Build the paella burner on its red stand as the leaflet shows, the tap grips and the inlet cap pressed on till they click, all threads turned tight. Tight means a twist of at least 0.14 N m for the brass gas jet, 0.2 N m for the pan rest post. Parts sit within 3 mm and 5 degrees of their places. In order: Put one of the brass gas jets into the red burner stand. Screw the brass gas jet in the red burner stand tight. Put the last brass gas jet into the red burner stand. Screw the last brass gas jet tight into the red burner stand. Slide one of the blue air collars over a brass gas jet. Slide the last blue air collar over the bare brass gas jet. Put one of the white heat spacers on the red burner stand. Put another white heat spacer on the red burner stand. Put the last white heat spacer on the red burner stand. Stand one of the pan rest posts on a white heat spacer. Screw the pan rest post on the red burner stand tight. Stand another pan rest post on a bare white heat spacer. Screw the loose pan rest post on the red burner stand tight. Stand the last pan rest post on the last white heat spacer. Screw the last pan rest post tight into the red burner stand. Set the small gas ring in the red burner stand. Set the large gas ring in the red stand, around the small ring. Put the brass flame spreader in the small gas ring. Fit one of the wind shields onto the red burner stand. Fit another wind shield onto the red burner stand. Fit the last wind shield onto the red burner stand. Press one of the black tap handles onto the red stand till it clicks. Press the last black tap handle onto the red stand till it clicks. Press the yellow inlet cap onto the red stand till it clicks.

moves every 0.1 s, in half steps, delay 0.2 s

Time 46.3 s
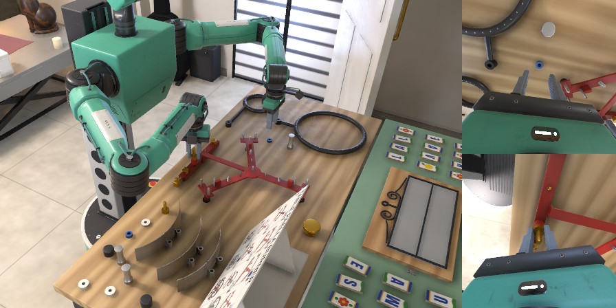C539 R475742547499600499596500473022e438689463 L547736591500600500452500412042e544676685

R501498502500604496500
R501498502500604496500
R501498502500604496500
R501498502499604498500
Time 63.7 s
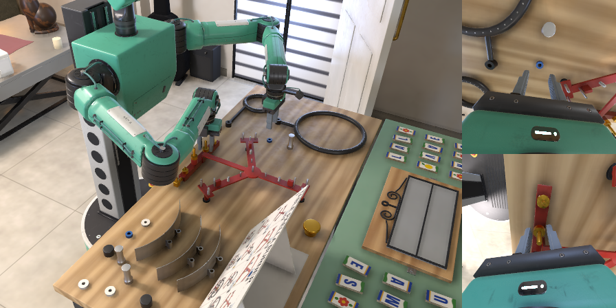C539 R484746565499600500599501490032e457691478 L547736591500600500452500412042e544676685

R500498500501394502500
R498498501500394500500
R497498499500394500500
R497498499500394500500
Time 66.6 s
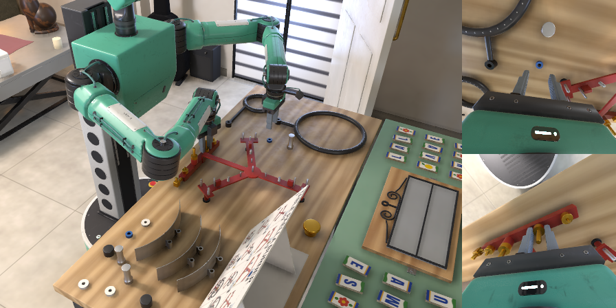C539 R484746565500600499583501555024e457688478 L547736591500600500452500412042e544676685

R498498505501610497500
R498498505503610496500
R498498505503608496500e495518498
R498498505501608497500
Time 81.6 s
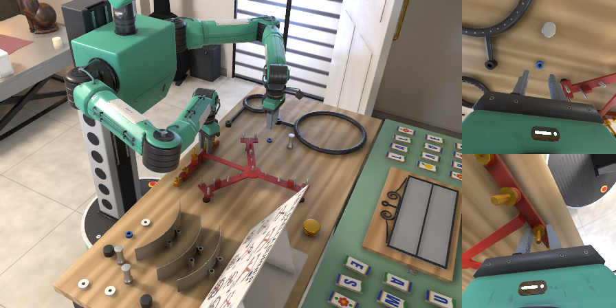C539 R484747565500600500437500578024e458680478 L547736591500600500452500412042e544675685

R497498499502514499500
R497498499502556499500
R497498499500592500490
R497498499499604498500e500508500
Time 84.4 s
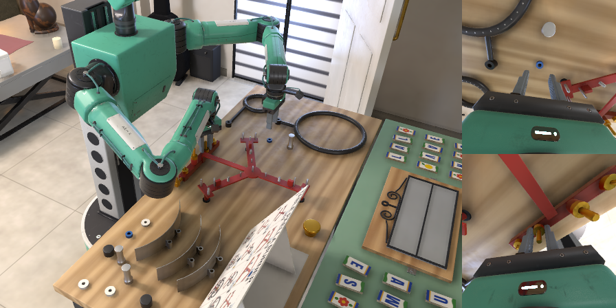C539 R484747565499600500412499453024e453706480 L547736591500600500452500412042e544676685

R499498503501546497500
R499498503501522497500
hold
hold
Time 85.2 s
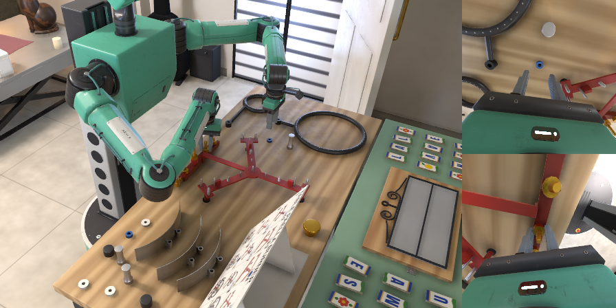C539 R484747565499600500401499511033e453711481 L547736591500600500452500412042e544676685

R497498499500486500500
R497498499500444500500
R497500499500408500500
R497500499500396500500e505468488
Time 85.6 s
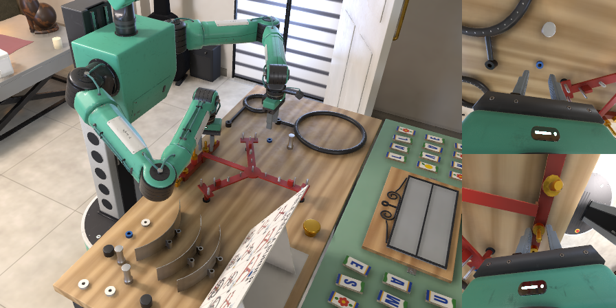C539 R484747565499600500400499507032e453711481 L547736592500600500452500412042e544676685

R499498498501394502500
R497498499501394502500
R497498499501392502500
R497498499501394502500
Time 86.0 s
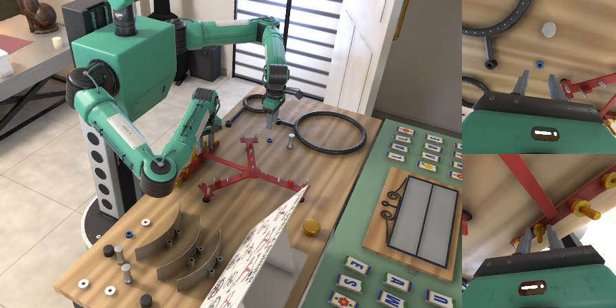C539 R484747565500600500422500437032e454704480 L547736592500600500452500412042e544676685

R497498499500394500500
R497500499500392500500
R498498501501394502500e505472497
R498498501499396503500
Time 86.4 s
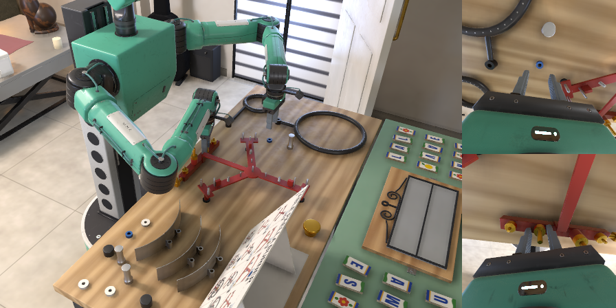C539 R484747565500600500493500400032e455700478 L547736591500600500452500412042e544676685

R499498498500394500500
R497500499500394500500
R497498499500394500500
R497498499501394502500
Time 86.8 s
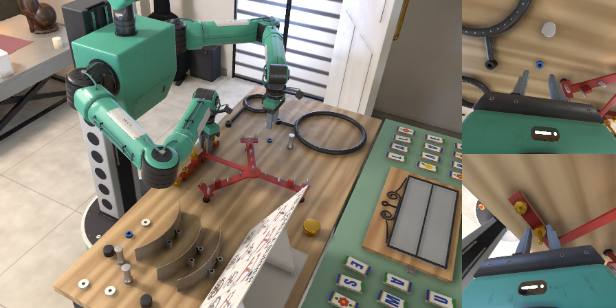C539 R484747565499600500568501427032e456694478 L547736592500600500452500412042e544676685

R497498499499394503500
R497498499500394500500
R497498499500394500500
R499498498500392500500e502478499
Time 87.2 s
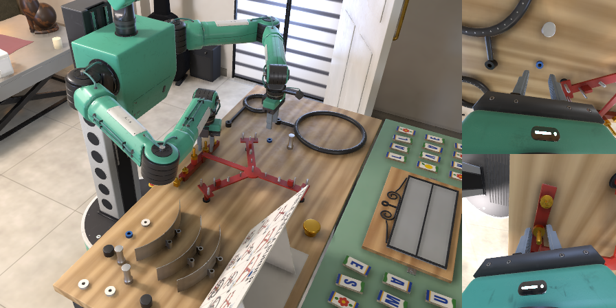C539 R484747565499600500600501500032e457690478 L547736591500600500452500412042e544676685

R500498500501394502500
R498500501501394502500
R497500499500394500500
R497498499500394500500
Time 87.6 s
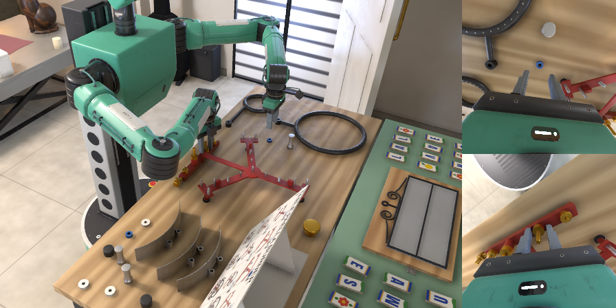C539 R484747565499600500568500573032e457686478 L547736591500600500452500412042e544676685

R497498499501394502500
R497498499501394502500
R497498499500400500500
R497498499500426500500
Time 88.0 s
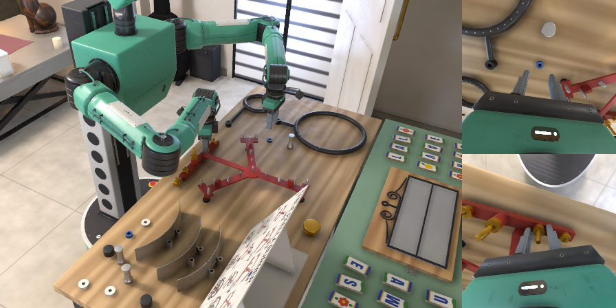C539 R484747565499600500494500600032e458683478 L547736592500600500452500412042e544676685

R497498499500452500500
R497498499500476500500
hold
hold
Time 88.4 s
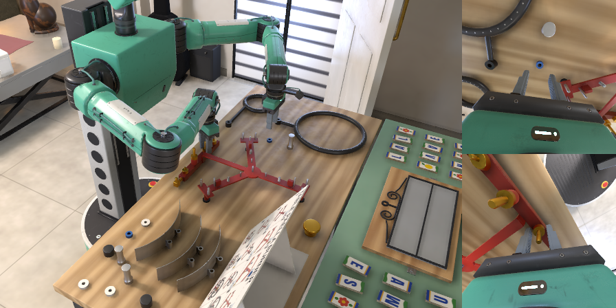C539 R484747565500600500439500579032e458681478 L547736592500600500452500412042e544676685

R500500500500502500485
hold
R497498499
hold
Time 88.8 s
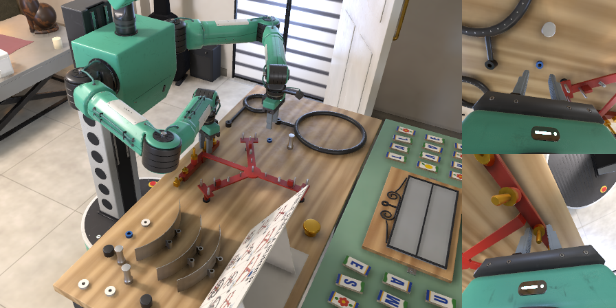C539 R484747565499600500437500578032e458680478 L547736591500600500452500412042e544676685

hold
hold
R497498499500512500500
R497498499499552498500e500502500
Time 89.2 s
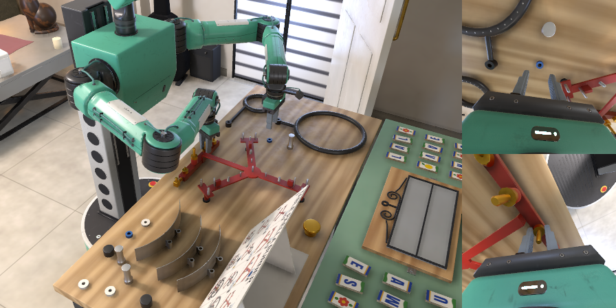C539 R484747565499600500437500578024e458680478 L547736592500600500452500412042e544676685

R497498499499588498490
R497498499499602498500
R497498499499604498500
R498498501499604498500e499510498
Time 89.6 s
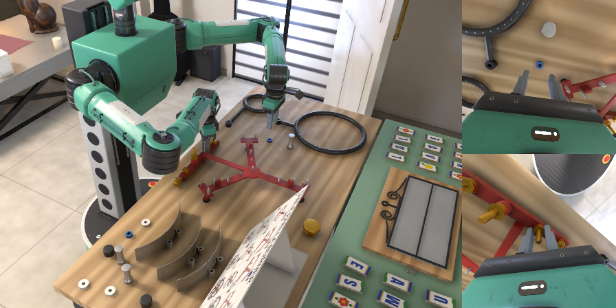C539 R484747565499600500479500598024e458681478 L547736592500600500452500412042e544676685

R498498501499604498500
R498498501499604498500
R498498501499604498500
R498498501499602498500
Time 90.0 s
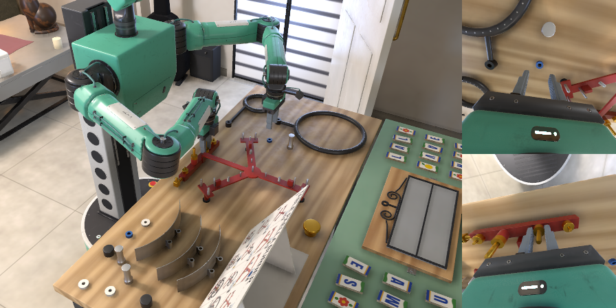C539 R484747565499600500556500583024e458684478 L547736591500600500452500412042e544676685

R498498501501602497500
R498498501501604497500
R498498501499604498500e497512499
R498498501499604498500
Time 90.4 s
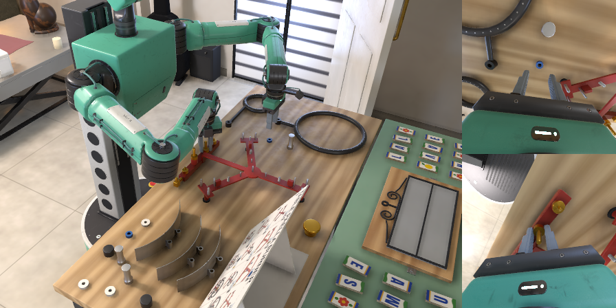C539 R484747565499600500598501518024e457689477 L547736591500600500452500412042e544676685

R498498501501604497500
R498498501501604497500
R498498501499604498500
R498498501499604498500
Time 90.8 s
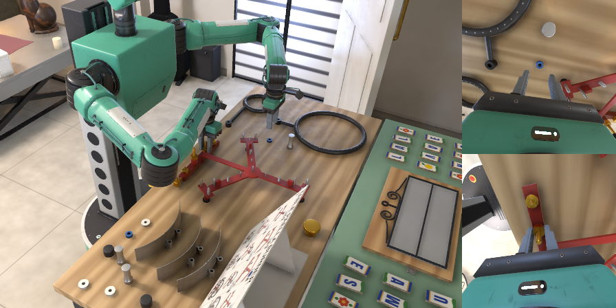C539 R484747565499600500582501442023e456692478 L547736591500600500452500412042e544676685

R498498501499602498500
R498498501499602498500e496516502
R498498501499604498500
R498498501499604498500
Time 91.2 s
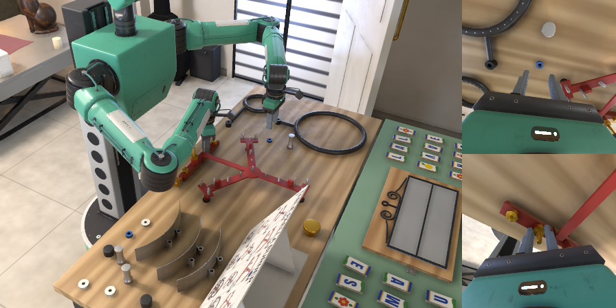C539 R484747565499600500516500401023e455698478 L547736591500600500452500412042e544676685

R498498501499604498500
R499498503499606498500
R499498503501598497500
R497500504501572497500e496514502
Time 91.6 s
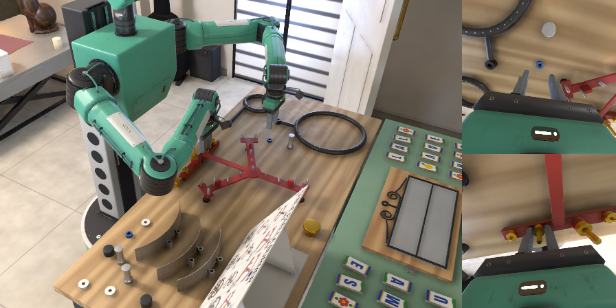C539 R484747565499600500441499419025e454702479 L547736591500600500452500412042e544676685

R497500504499546498490
R498500501500522500490
R500500500502506499490
hold
